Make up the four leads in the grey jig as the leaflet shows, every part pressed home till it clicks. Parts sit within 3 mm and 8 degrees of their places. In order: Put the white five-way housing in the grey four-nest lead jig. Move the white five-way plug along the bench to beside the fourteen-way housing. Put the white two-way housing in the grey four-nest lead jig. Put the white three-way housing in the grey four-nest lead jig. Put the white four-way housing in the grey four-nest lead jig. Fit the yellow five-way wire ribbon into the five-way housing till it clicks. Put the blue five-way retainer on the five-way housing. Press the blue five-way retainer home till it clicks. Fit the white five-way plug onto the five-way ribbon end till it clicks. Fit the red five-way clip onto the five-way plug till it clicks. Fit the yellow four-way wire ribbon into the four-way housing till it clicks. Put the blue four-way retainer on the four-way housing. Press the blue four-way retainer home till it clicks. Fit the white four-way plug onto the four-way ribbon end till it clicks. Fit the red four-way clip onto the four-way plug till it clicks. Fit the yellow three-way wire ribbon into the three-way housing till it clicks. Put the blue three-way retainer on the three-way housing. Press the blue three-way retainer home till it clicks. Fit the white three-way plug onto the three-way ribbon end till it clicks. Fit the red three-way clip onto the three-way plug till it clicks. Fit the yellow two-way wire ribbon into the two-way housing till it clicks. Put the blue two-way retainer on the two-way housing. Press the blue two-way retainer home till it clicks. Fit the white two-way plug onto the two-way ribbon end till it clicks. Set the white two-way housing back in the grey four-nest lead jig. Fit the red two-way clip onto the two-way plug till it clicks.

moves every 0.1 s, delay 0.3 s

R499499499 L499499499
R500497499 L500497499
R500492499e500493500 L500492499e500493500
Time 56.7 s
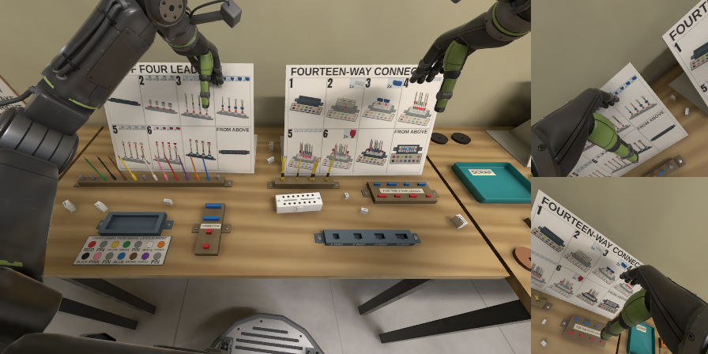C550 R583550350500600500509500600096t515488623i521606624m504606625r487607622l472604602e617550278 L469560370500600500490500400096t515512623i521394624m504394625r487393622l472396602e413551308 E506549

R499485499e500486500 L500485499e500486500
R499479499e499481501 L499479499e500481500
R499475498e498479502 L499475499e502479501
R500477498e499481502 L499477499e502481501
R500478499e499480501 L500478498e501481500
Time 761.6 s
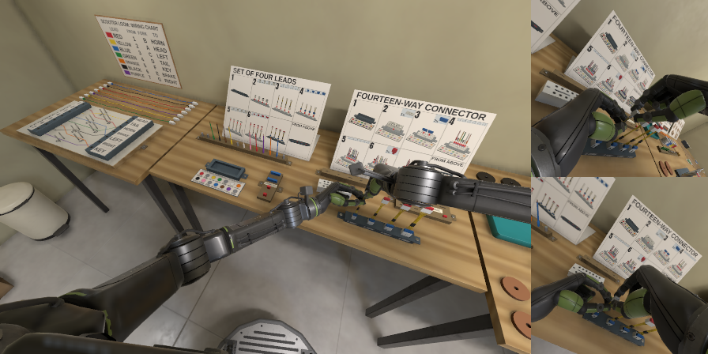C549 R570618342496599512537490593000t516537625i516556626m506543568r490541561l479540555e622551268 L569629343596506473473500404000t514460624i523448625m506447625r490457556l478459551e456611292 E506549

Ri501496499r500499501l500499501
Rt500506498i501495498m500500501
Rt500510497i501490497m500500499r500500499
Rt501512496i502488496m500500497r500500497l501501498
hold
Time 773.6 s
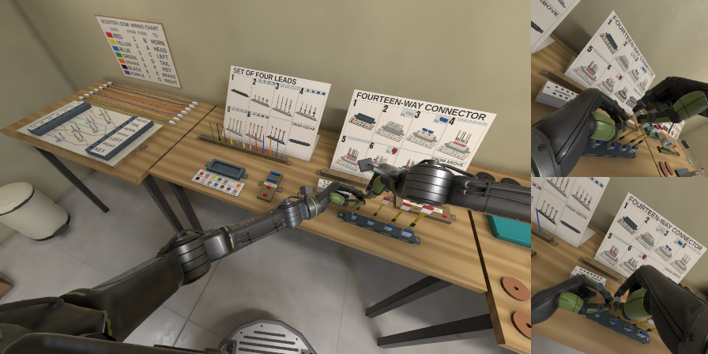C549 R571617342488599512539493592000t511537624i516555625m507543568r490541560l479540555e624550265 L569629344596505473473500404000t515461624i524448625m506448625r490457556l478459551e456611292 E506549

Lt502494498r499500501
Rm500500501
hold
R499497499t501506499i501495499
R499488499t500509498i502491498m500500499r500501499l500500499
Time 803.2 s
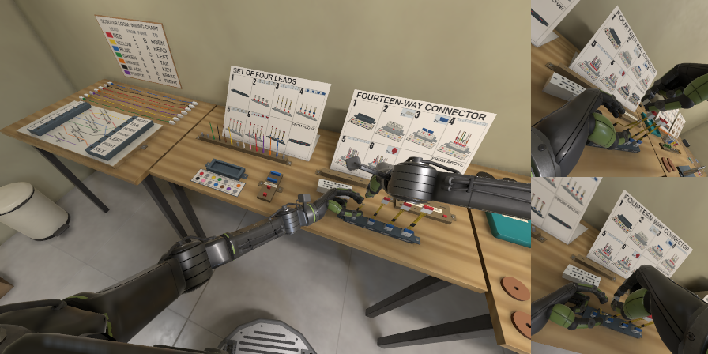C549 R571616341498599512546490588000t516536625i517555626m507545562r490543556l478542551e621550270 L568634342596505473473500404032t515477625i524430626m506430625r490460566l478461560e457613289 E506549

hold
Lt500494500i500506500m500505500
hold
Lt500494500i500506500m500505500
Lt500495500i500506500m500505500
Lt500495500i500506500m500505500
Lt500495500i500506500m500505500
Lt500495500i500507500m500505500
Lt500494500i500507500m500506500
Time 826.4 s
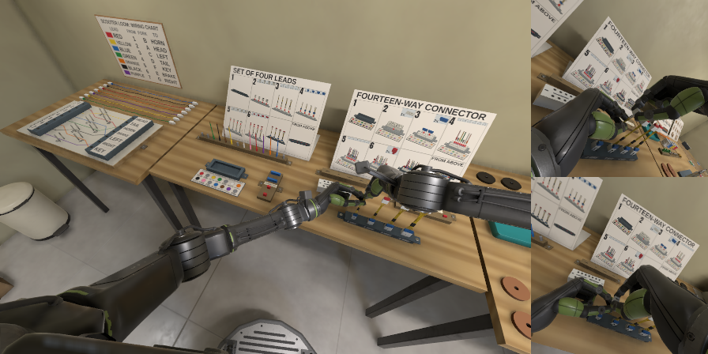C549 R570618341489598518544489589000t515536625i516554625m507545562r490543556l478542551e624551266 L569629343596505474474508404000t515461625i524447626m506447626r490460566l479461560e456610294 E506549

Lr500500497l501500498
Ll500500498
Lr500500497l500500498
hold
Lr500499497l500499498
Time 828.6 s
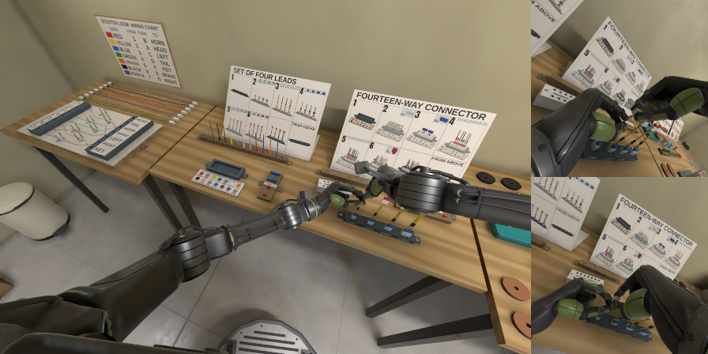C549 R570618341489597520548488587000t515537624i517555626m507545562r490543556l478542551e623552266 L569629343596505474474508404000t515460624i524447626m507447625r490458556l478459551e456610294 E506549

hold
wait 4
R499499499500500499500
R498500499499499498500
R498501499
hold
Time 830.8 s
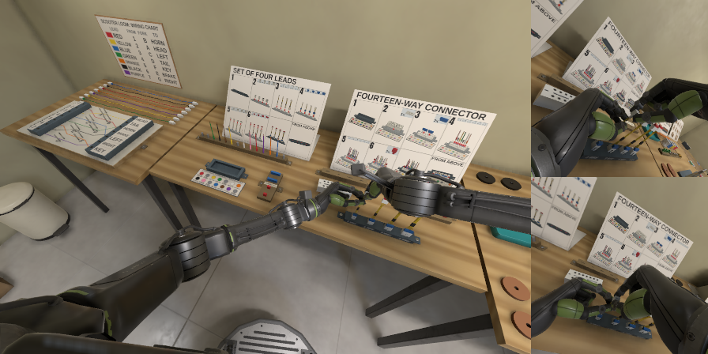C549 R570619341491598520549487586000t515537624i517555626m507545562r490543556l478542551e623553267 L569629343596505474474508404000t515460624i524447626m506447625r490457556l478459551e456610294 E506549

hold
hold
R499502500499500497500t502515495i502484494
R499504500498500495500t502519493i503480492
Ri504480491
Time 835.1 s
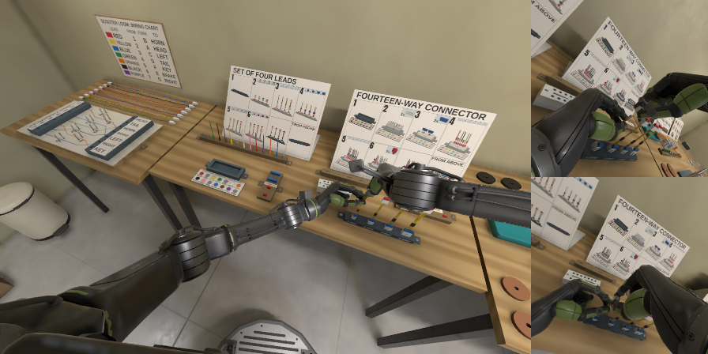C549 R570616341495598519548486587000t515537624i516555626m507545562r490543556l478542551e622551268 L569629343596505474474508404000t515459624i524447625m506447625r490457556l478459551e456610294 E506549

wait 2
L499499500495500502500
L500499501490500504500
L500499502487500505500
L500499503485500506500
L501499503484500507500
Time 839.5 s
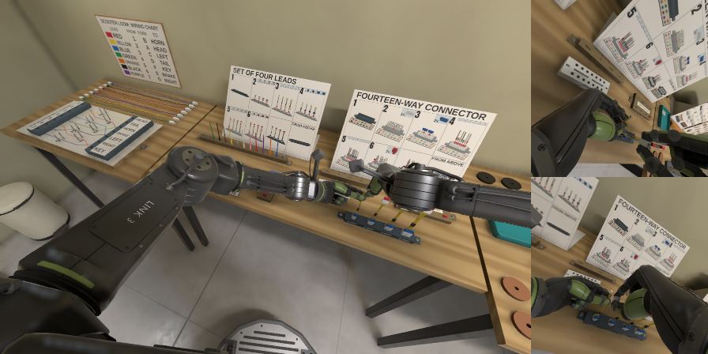C549 R570616341495598519548486587000t515536624i516555626m507545562r490543556l478542551e622551268 L571630348594512468482438424000t515461624i524447625m506447626r490459561l478460555e463572316 E506549

Lt500505500i500495500m500494500
Lt500509500i499490500m500491500r500500502l500500502
Lt500506500l501501503
Li500495500l501501504
Li500499500r500500502
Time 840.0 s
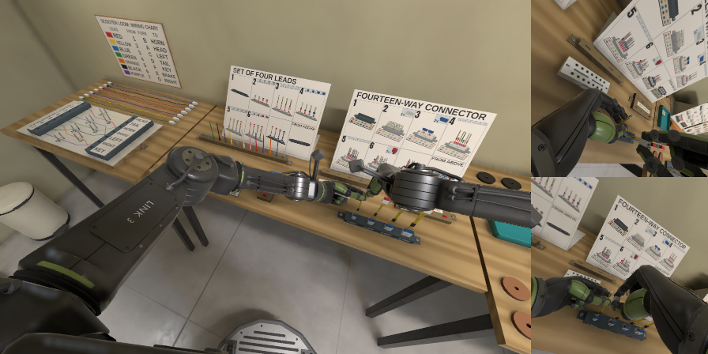C549 R570616341495598519548486587000t515536624i516555626m507545562r490543556l478542551e622551268 L571630348594512468482438424008t515465624i524443625m506442626r490458560l478460555e463572316 E506549

Ll500500502
Lr500500502
hold
Rt502510497 Lr500501501
hold
Lr500501501
L498499498
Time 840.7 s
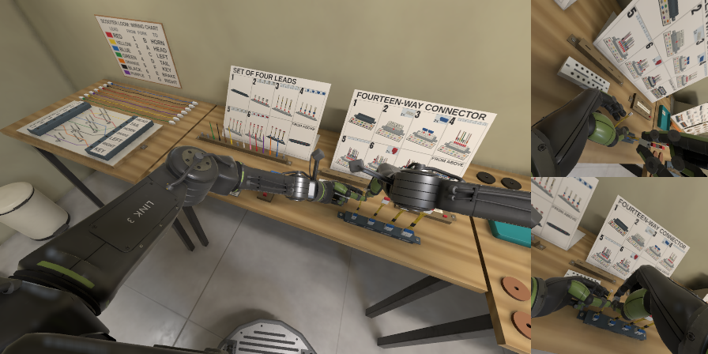C549 R570616341495598519548486587000t515536624i516555626m507545562r490543556l478542551e622551268 L571630348594512468482438424018t515470624i523436625m506436626r490459565l479461559e463572316 E506549

L498503496499500501500
L497507494497500501500
L497508493496500501500
L497508493497500501500
L498504496
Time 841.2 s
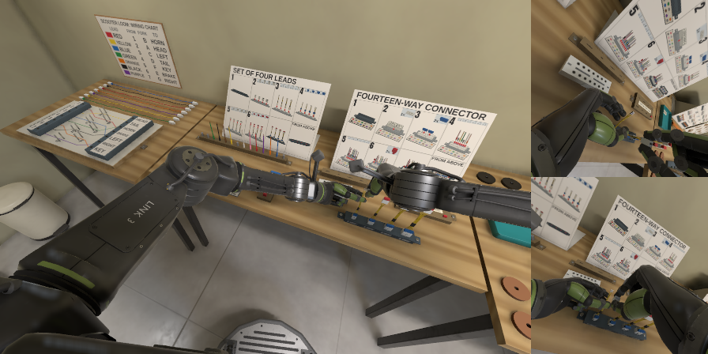C549 R570616341495598519548486587000t515536624i516555626m507545562r490543556l478542551e622551268 L571632347594512468482437425018t515470624i523436625m506436626r490460566l479461559e463572316 E506549

hold
hold
hold
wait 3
Lt500495500i500505500m500506500
hold
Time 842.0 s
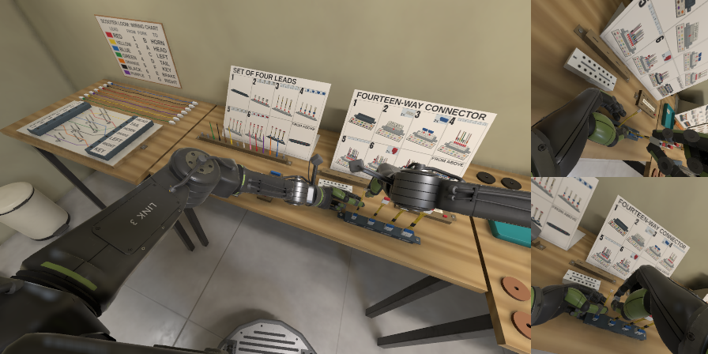C549 R570616341495598519548486587000t515536624i516555626m507545562r490543556l478542551e622551268 L571635345594512467483434427018t515470624i523436625m506436626r490460566l479461559e463573316 E506549

L499499498t500495500i500505500m500506500
Lt500495500i500505500m500506500
Lt500496500i500505500m500506500
Lt500495500i500506500m500506500
Lt500495500i500506500
Lt500496499i500502499m500502499
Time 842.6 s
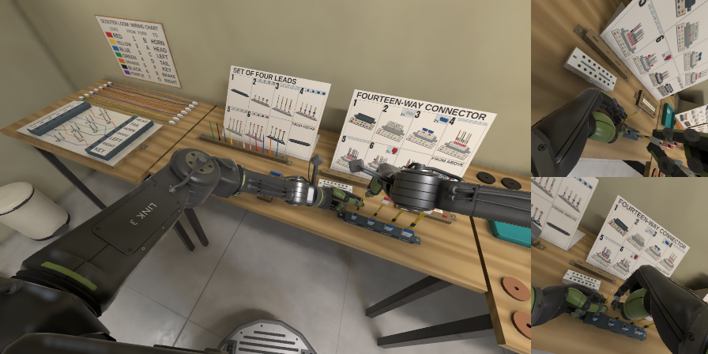C549 R570616341495598519548486587000t515536624i516555626m507545562r490543556l478542551e622551268 L571635345594512467483434427004t515463624i524443626m507445626r490460566l479461559e463573316 E506549

Lt501492497i499503498m499503497r500500498l500500498
Lt501490496i498504497m499504497r500500497
Lt501488495i499502498m499506497l501500497
Lt501487496i499504498m500507498r500500497
Lt501489497i499506498r500500497l501499498
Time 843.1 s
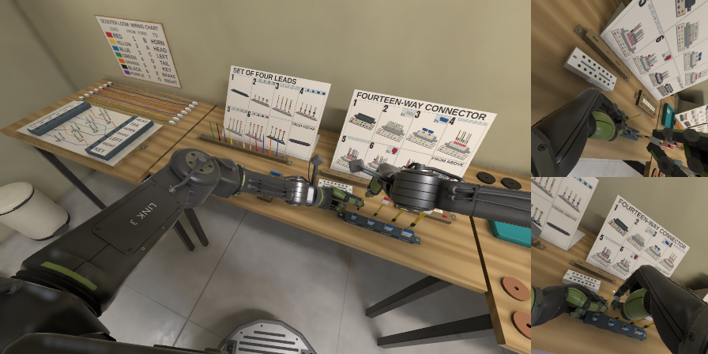C549 R570616341495598519548486587000t515536624i516555626m507545562r490543556l478542551e622551268 L571635345594512467483434427000t515462625i523449626m506448625r490460565l479461558e463573316 E506549

Lt501489497l500500498
Lr500500497l500500498
hold
L499498498501500499500r499499497l500499498
L499498498504500498500
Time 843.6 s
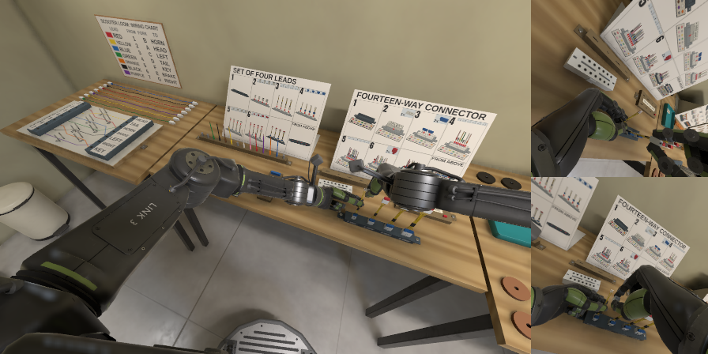C549 R570616341495598519548486587000t515536624i516555626m507545562r490543556l478542551e622551268 L571635345594512467483434427000t515461625i523448626m507449626r491460560l479460555e463573316 E506549

L499498497508501497500
L499497497511500496500i499505498r500499499l500499498
L499497497513500494500
L498497498514500494500
L498497498515500494500r500499499
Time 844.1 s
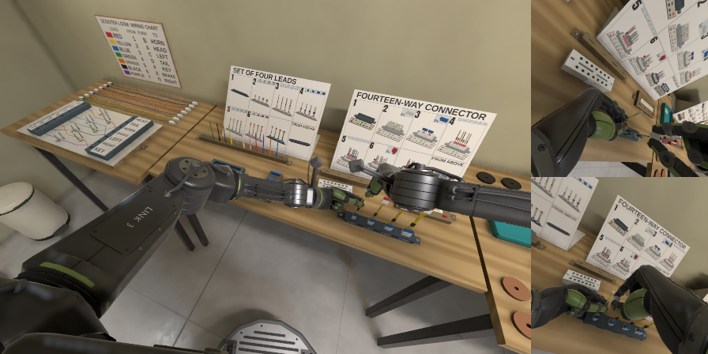C549 R570616341495598519548486587000t515536624i516555626m507545562r490543556l478542551e622551268 L571634345594512467480441422000t515461625i523448626m507449626r490459557l478459552e460577315 E506549

L499497497515500493500t500491498i500504499m499505498
L499498498515499493500t500490497r500499500l500500501
L499498498515499494500t500489496i499505498m499506497
L498498497515500494500t501488496
L498498497514500493500t501490497
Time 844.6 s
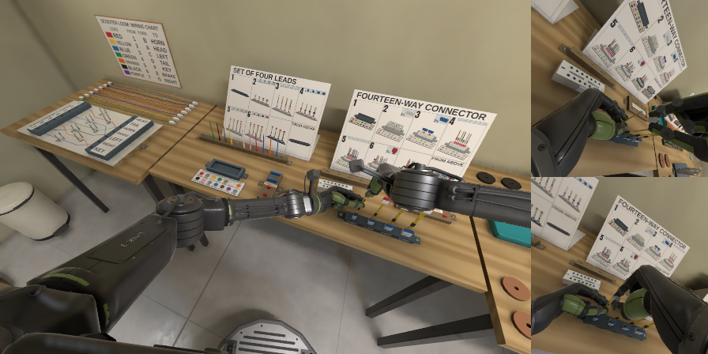C549 R570616341495598519548486587000t515536624i516555626m507545562r490543556l478542551e622551268 L571634344595510470475467409000t515461625i524447626m507449626r490458556l478459551e454596307 E506549

L499498497514500493500t500491497i499504499m499505497
L499499497515500494500
L498499498514500494500r500500501
L498499497513500494500
L499499498509499496500e509501496
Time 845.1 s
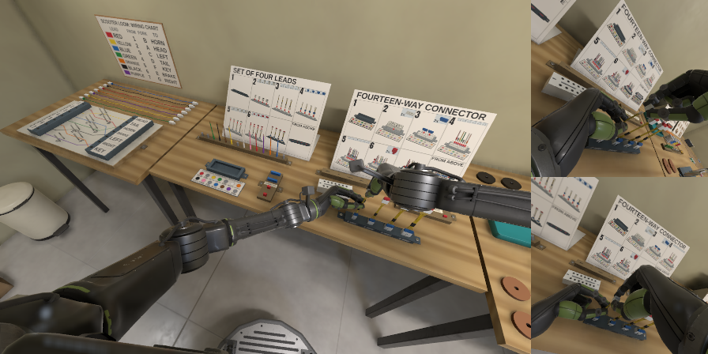C549 R571616341495598519548486587000t515536624i516555626m507545562r490543556l478542551e622551268 L570633343596507473473499404000t515461625i524447626m507449626r490457557l478458552e457608296 E506549

L499499499504499498500
hold
hold
hold
hold
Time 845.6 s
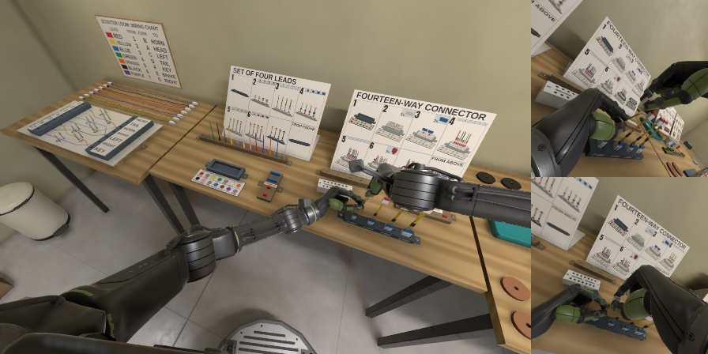C549 R570616341495598519548486587000t515536624i516555626m507545562r490543556l478542551e622551268 L570634343597505474474514404000t515461625i524448626m506449626r490457558l478459552e460609294 E506549

L499498499
L499498500
hold
hold
hold
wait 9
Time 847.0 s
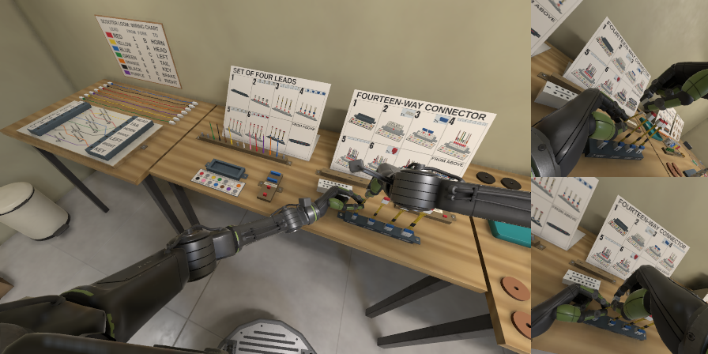C549 R570616341495598519548486587000t515536624i516555626m507545562r490543556l478542551e622551268 L570634343597505474474514404000t515461625i524448626m506449626r490457558l478459552e460609294 E506549

hold
Lt501491497i498505498m500504498l501500501
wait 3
R498500497503498499500 L498498499498500501500
R497501496505496499500 L497498498496500502500
R497501495506495499500 L497499498495500502500
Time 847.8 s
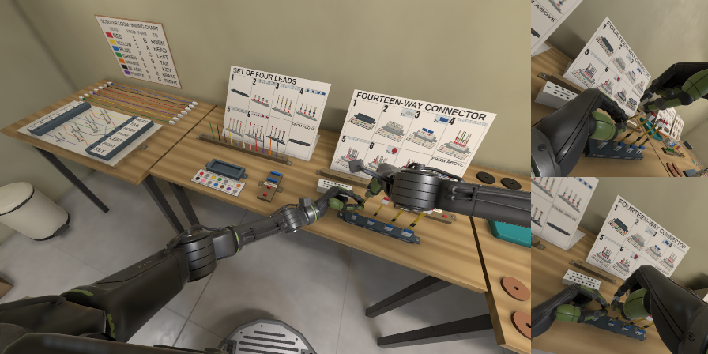C549 R570616341495598519548486587000t515536624i516555626m507545562r490543556l478542551e622551268 L570634343597505474474514404000t515461625i524448626m507449626r490457558l479459553e460609294 E506549

R497501494506495499500 L498499498496500502500
R498502494506495499500 L498499499498500501500e498495505
R498502495505496499500 Lt501490497i499503499m499505498e500496504
R498500497503498499500
R498499499
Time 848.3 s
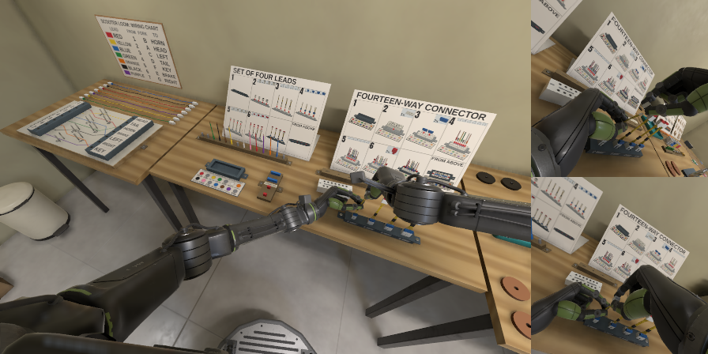C549 R570617340495596527541477588000t515536624i516555626m507545562r490543556l478542551e624554264 L569634343596507474474506404000t515461625i523448626m507449626r490457558l479459553e457608295 E506549

hold
hold
hold
hold
hold
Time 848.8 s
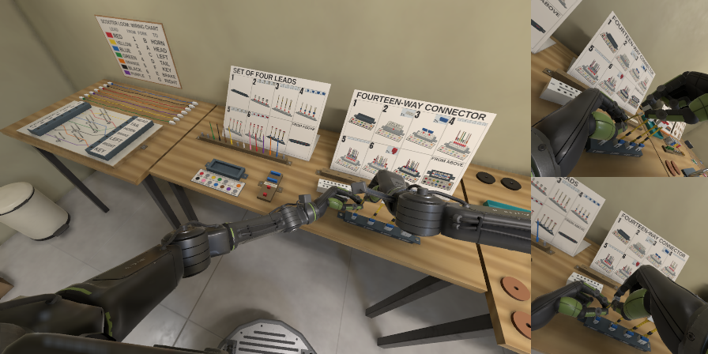C549 R569617339495595531538474589000t515536624i516555626m507545562r490543556l478542551e625555264 L569634343596507474474506404000t515460625i523448626m507448627r490457558l479459553e457608295 E506549

hold
R499499498500502500500 L499499499
R499500498501505500500
R498501498501506500500e495501509 L499499499
R498501498500505500500
hold
Rt502510497i501492498 L500499499
hold
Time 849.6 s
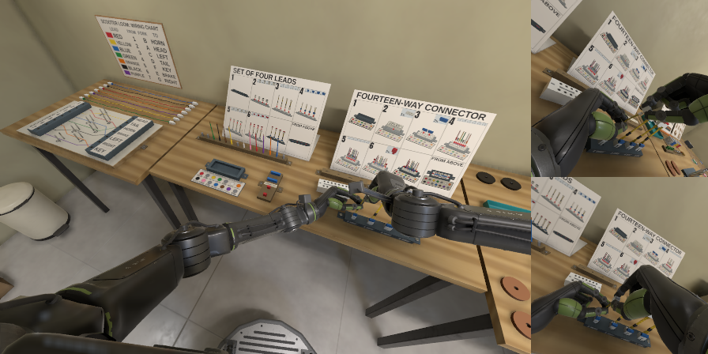C549 R569618339497595531543473586000t515536624i516555626m507545562r490543556l478542551e624555266 L569634343596507474474506404000t515460625i523448626m507448627r490457558l479459553e457608295 E506549

hold
hold
hold
hold
hold
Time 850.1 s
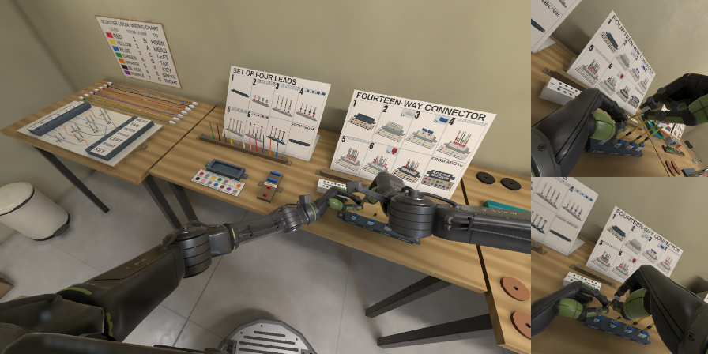C549 R569618339497595531545473585000t516537624i516556626m507545562r490543556l478542551e623555266 L569634343596507474474506404000t515460625i523448626m507448627r490457558l479459553e457608295 E506549

hold
hold
Lm499506497
hold
hold
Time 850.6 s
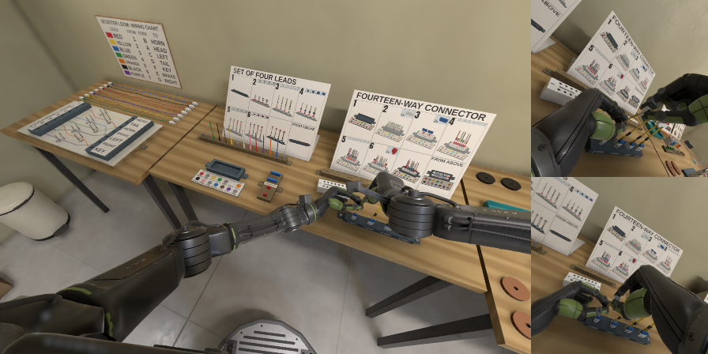C549 R569618339497595531545473585000t516537624i516556626m507545562r490543556l478542551e623555266 L569634343596507474474506404000t515460625i523448626m507448627r490457558l479459553e457608295 E506549

hold
hold
hold
Rt500509497i502490496
hold
hold
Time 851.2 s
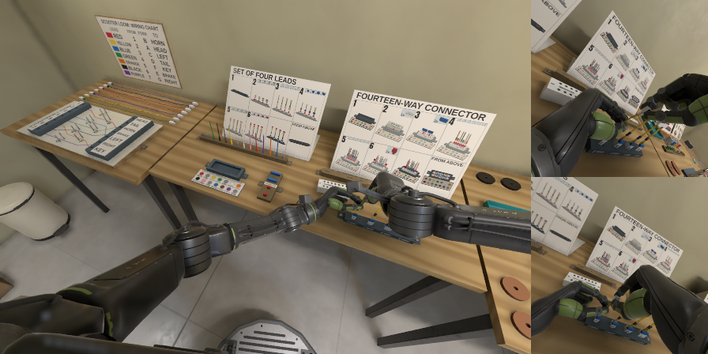C549 R569618339497595531545473585000t516537624i516556626m507545562r490543556l478542551e623555266 L569634343596507474474506404000t515460625i523448626m507448627r490457558l479459553e457608295 E506549

hold
Lt500491498i500503499
hold
hold
hold
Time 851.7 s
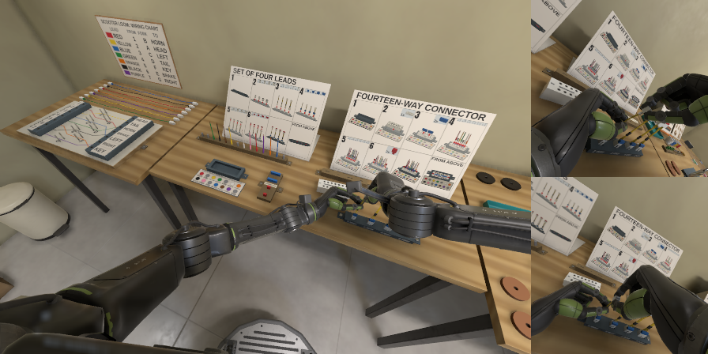C549 R569618339497595531545473585000t515537624i517555626m507545562r490543556l478542551e623555266 L569634343596507474474506404000t515460625i523448626m507448627r490457558l479459553e457608295 E506549

R499499500500502499500
R499499500500504499500
hold
R499499500
hold
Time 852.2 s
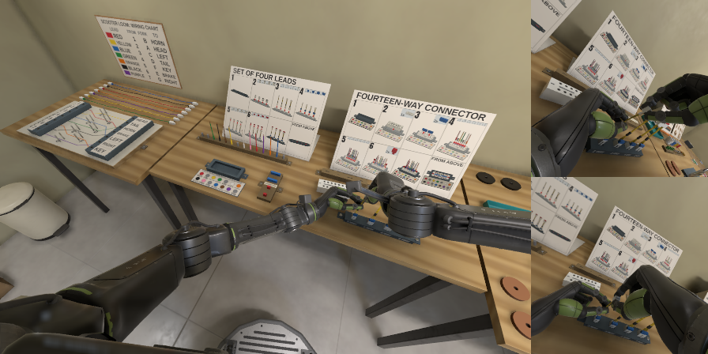C549 R569618339498595531546473585000t515537624i517555626m507545562r490543556l478542551e623555267 L569634343596507474474506404000t515461625i524447626m507448627r490457558l479459553e457608295 E506549

hold
hold
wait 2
L498499499
hold
hold
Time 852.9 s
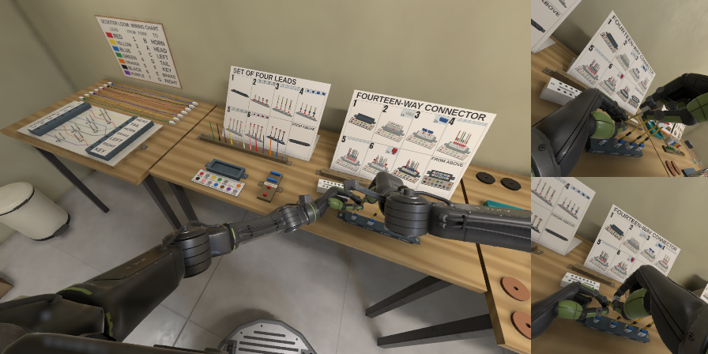C549 R569619339499595531548473583000t515537624i517555626m507545562r490543556l478542551e622556268 L569634343596507474474506404000t515460625i524447626m507448627r490457558l479459553e457608295 E506549

L499498499
hold
Rt502510497i501491497
hold
hold
hold
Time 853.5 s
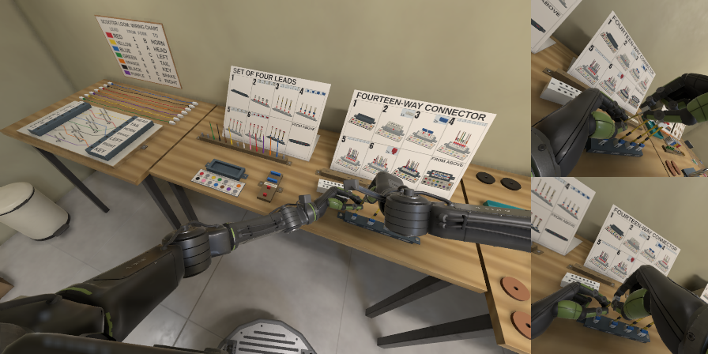C549 R569619339499595531548473583000t515537624i516555626m507545562r490543556l478542551e622556268 L569634343596507474474506404000t515461625i524447626m507448627r490457558l479459553e457608295 E506549

hold
hold
hold
R499499499500495500500
R500499498500492500500
R500500498500494500500
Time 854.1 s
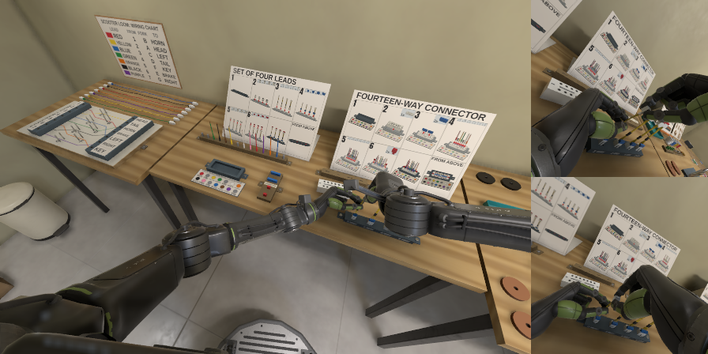C549 R569619339499595531548473583000t515537624i516555626m507545562r490543556l478542551e622556268 L569634343596507474474506404000t515461625i524447626m507448627r490457558l479459553e457608295 E506549

hold
R499501500
hold
hold
R499500499
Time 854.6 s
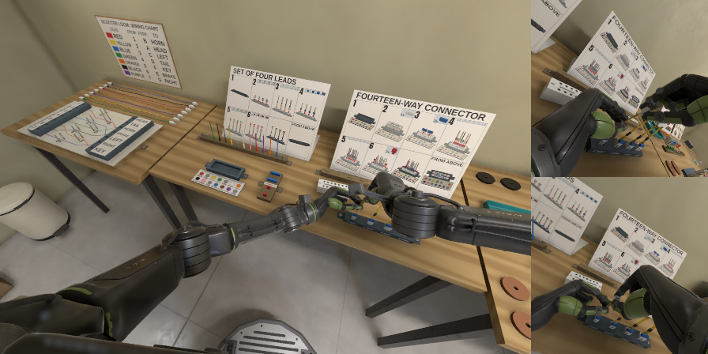C549 R569619339496595531541473587000t515537624i516555626m507545562r490543556l478542551e624555265 L569634343596507474474506404000t515461625i524447626m507448627r490457558l479459553e457608296 E506549

hold
R499500499
hold
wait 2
Lt501490497
hold
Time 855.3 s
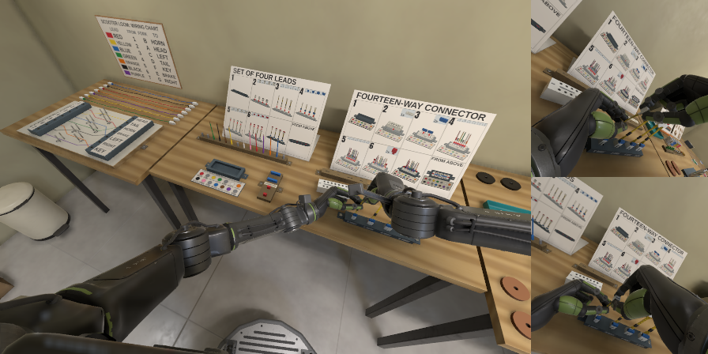C549 R569619339496595531541473587000t515537624i516555626m507545562r490543556l478542551e624556265 L569634343596507474474506404000t515460625i524447626m507448627r490457558l479459553e457608295 E506549

hold
R500500501498500501500
R500499502495500502500
R500499503493500502500
R500499504492500502500
R500499504492500502500
R500499503493500503500
R500499502495500502500e498494504
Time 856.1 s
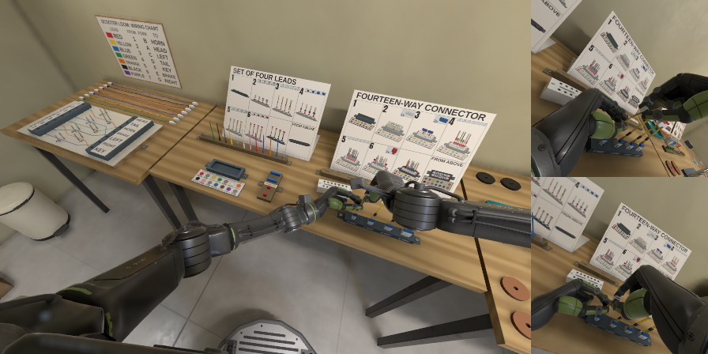C549 R570620340494597525542480589000t515537624i516555626m507545562r490543556l478542551e624554266 L569634343596507474474506404000t515460625i524447626m507449627r490457558l479459553e457608296 E506549

R500499501496500501500
hold
hold
R498499499500500500500
hold
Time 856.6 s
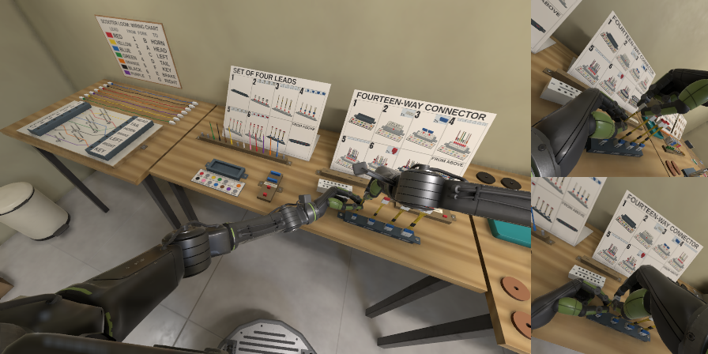C549 R570619341490599513542492590000t515537624i516555626m507545562r490543556l478542551e623551267 L569634343596507474474506404000t515460625i524447626m507449627r490457558l479459553e457608295 E506549

hold
hold
hold
hold
R499501499499499498500t501513495i502486495
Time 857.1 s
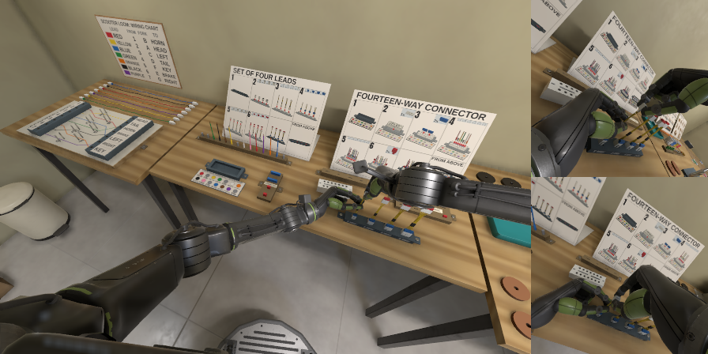C549 R570619341490599512542493590000t515537624i516555626m507545562r490543556l478542551e623551267 L569634343596507474474506404000t515460625i524447626m507449627r490457558l479459553e457608295 E506549

R498502500498497496500t501514495i503485495
R498502500t501514495i503485494
Ri503484494
R500501499500500499500
hold
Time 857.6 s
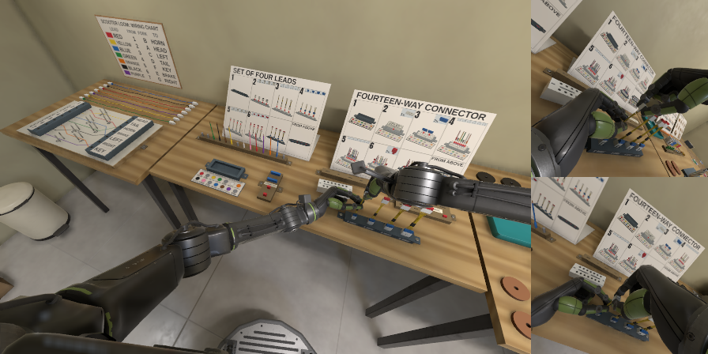C549 R570619341493599511540493591000t515538624i516556626m507545562r490543556l478542551e622551268 L569634343596507474474506404000t515460625i524447626m507449627r490457558l479459553e457608296 E506549

hold
R498502498501502496500t502516494i502482493
R497504498502504493500t503519493i503479491
R497504498501503494500t503520492
hold
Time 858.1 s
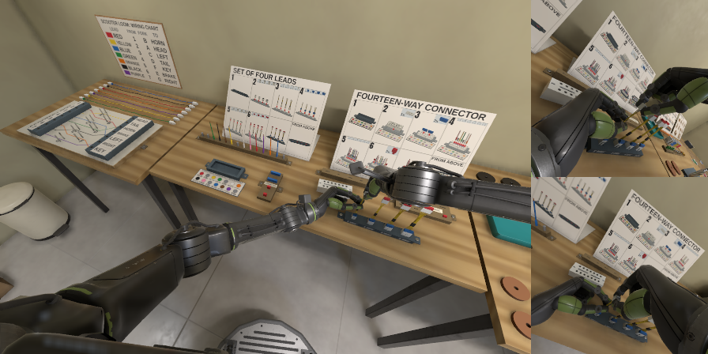C549 R570619342494599511540492592000t515538624i517555626m507545562r490543556l478542551e622551269 L569634343596507474474506404000t515460625i524447626m507449627r490457558l479459553e457608296 E506549

Lt502490496i499504498
R500502498500500500500
R500502498
hold
Rt505521491i505476489
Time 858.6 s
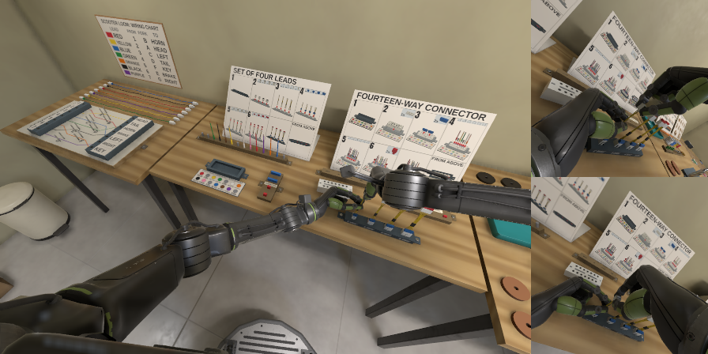C549 R570620342501599513542488590000t514539624i516555626m507545562r490543556l478542551e620551272 L569634343596507474474506404000t515460625i524447626m507449627r490457558l479459553e457608295 E506549

R501504498501502504500t505523490i505474488
R502506497503503508500 Lt502489496i499505498m499507496r500500499l500500499
R501505497502503506500 Lt502488496
Ri505474487 Lr500500498
Li498505499l500500499
